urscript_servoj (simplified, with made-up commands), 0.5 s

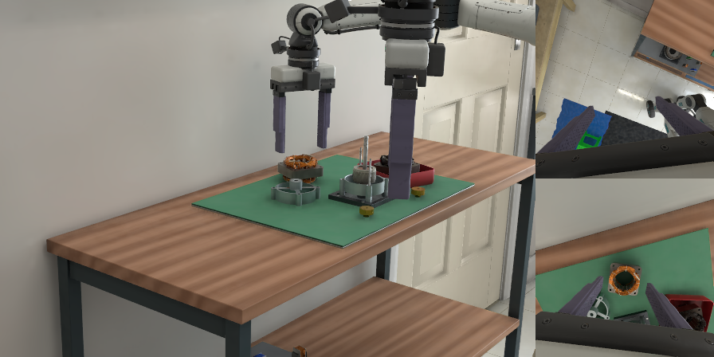R joints 100 34 -107 59 -77 84 -102, 596 -297 886, 0 0 -100, -81 -58 0, 90. L joints -17 120 23 94 119 -92 15, 408 447 1045, 0 0 -100, 0 -100 0, 128. Torso joints 309. Base. Camera 432 1514 1343, 12 -95 -28, -99 -13 2
right: servoj([1.7373, 0.5934, -1.8739, 1.0336, -1.3396, 1.4648, -1.7824])
right: rq_move(76)
left: servoj([-0.2902, 2.0939, 0.4062, 1.6342, 2.0737, -1.6055, 0.2550])
left: rq_move(0)
set_torso([0.309])
set_base([0.000, 0.000, 0.0000])

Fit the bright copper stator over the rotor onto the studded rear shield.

right: servoj([1.7350, 0.5913, -1.9107, 1.0426, -1.3243, 1.4269, -1.7804])
left: servoj([-0.2908, 2.0951, 0.4072, 1.6317, 2.0753, -1.6071, 0.2538])
set_torso([0.308])
set_base([0.000, 0.000, 0.0003])
